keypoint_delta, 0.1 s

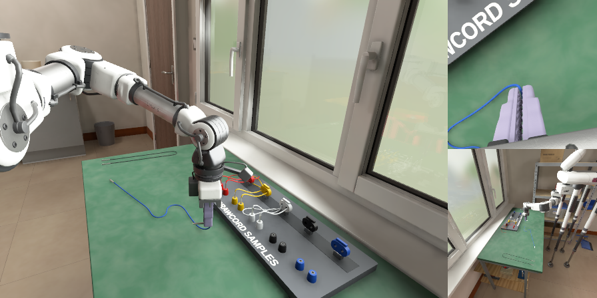R -27 392 515, -1 100 0, 13 0 -99, 4. Base. Camera 452, 1 37 93, 100 -3 0

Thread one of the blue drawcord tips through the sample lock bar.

R542498460500500495503500505 B500500500
